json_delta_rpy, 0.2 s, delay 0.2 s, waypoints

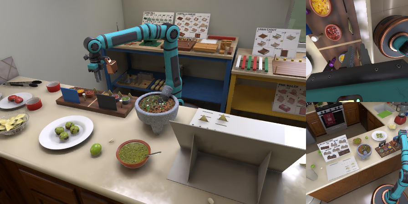R 632 -149 124, 0 0 -100, -93 -37 0, 18. Base. Camera 1301 983 738, -60 -59 -54, -68 73 -5

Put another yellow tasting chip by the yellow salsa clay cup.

{"arm": {"position": {"x": -68.3, "y": 95.8, "z": 17.1}, "rotation": {"roll": 0.1, "pitch": 0.1, "yaw": 0.0}}, "base": {"forward": -0.4, "left": -0.2, "turn_left": 0.0}}
